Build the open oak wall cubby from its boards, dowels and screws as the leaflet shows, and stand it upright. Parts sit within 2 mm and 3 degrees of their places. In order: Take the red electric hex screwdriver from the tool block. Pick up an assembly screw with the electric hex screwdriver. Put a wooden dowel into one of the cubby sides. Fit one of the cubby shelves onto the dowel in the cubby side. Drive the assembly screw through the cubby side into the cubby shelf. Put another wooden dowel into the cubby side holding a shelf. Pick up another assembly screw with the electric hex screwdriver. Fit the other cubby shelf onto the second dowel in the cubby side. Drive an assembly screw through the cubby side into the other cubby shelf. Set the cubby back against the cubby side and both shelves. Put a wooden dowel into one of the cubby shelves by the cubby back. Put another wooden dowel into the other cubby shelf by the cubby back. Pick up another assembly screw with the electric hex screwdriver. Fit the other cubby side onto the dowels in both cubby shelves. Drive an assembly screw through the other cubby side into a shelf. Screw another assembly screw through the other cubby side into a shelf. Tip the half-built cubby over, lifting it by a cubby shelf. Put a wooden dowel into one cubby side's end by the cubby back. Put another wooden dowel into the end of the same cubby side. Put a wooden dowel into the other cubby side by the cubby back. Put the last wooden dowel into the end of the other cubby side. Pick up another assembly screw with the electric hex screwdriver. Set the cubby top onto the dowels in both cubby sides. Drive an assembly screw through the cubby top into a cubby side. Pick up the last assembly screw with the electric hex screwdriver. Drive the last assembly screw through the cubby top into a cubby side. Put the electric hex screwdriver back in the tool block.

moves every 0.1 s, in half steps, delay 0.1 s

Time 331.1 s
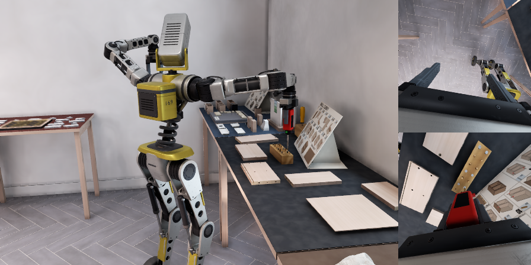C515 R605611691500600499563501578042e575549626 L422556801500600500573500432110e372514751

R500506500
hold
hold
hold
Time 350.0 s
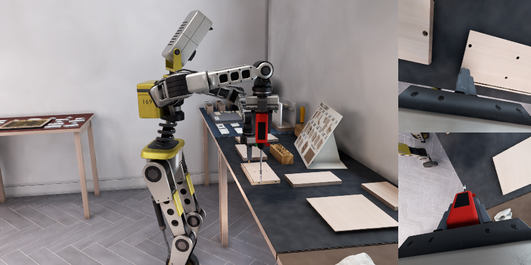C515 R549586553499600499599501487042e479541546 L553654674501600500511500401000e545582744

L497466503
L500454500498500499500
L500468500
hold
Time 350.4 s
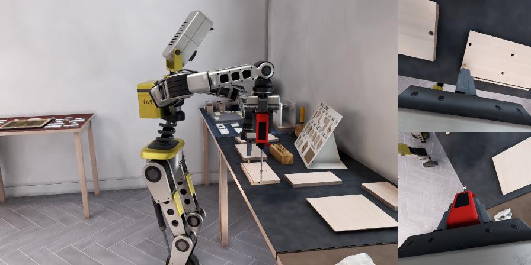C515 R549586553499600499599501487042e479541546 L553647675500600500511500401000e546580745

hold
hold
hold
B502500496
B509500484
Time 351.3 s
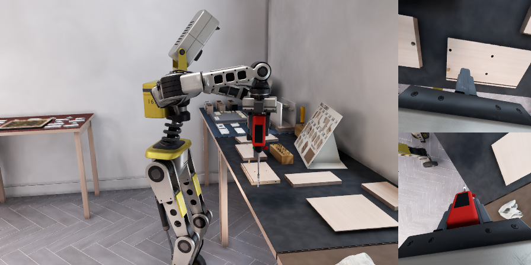C515 R544586541499600499597501476042e474541542 L562646661500600500500500400000e559579735

B537498434
B535498437
R500498500 B531498445
B524499456
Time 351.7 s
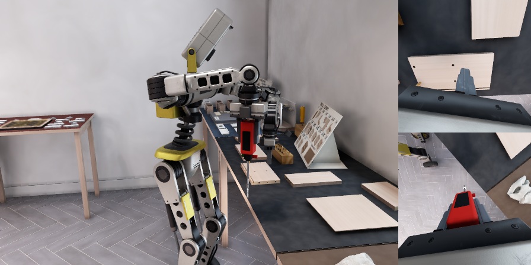C515 R532586521499600499590501457042e464541536 L573646635500600500480500402000e585579708

B516499471
R500496503 B507500488
R502496504 L499500504
hold
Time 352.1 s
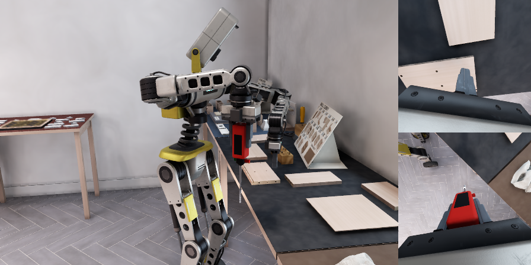C515 R527586514499600500587501451042e458541534 L576646625500600500473500404000e595579693

hold
hold
hold
hold
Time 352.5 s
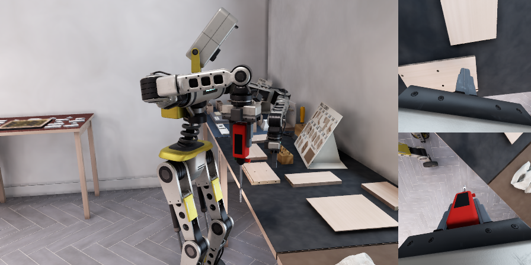C515 R527586514499600499587501451042e459541534 L575646626500600500473500404000e595579694

L518500500500496500500
L539500497500490500500
L566502496500482500500
L586502495500478500540
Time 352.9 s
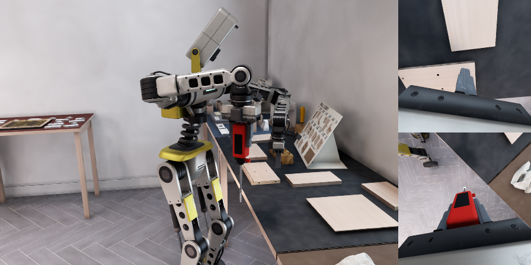C515 R527586514499600499587501451042e459541534 L581646625500600500478500402000e595579695

L599502495500474500540
L603502497500472500540
L602502495500474500530
L592500495498476499500e501494477
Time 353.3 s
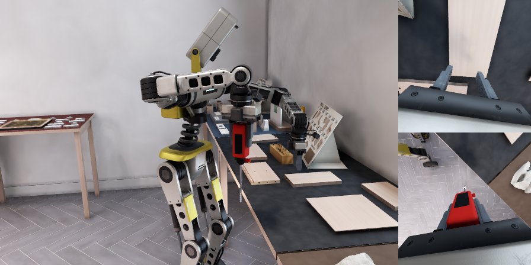C515 R527586514499600499587501451042e459541534 L604647624499600500499500400069e595578695

L571500495498482499500e501492477
L549500498500488497500
L525500498500494497500
hold
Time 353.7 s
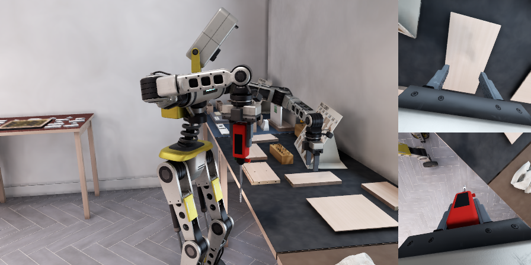C515 R527586514499600499587501451042e459541534 L618647623500600500511500401070e595577691

L500500500500500500500
hold
hold
L498512499
L498528499
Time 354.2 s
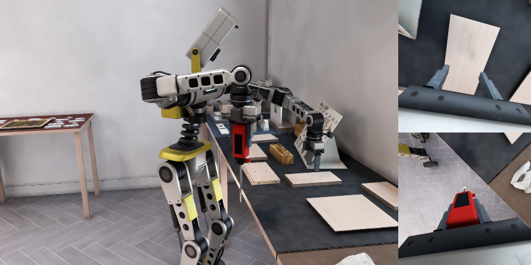C515 R527586514499600499587501451042e459541534 L618647623500600500511500401070e595577690

L500540500
L500546500
L500542500
L498534499
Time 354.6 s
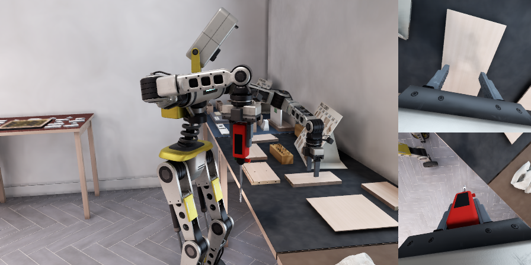C515 R527586514499600499587501451042e459541534 L618655623500600500511500401070e594581688

L498526499
L498526499
L496528483
L494528464
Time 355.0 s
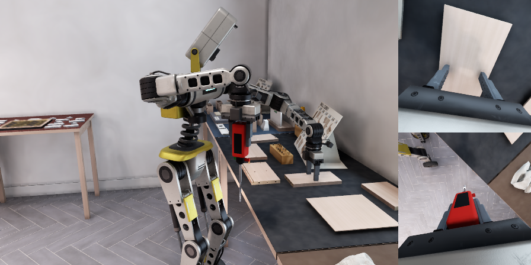C515 R526585515499600499587500451042e459541534 L618658623500600500511500401070e593583687

L492530448
L491530450
L489528451
L488528450
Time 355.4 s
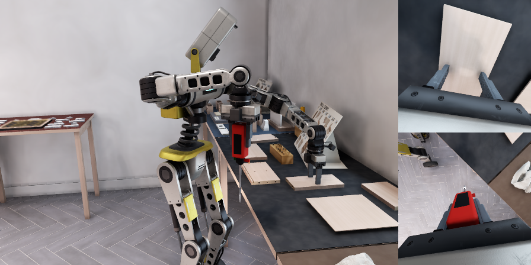C515 R526586514499600499587501451042e459541534 L617658612500600500511500401070e590584676

L476528451
L461528453
L445528463e486508480
L433530477
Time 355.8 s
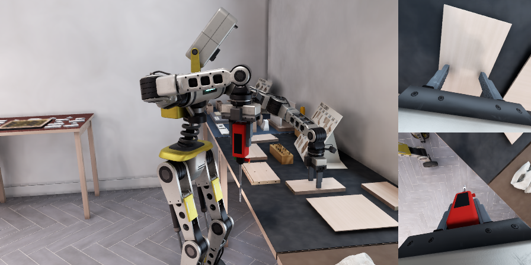C515 R527585515499600499587501451042e459541534 L614658602501600500512500401070e585584665

L428530486
L427530490
L428530491
L427530493
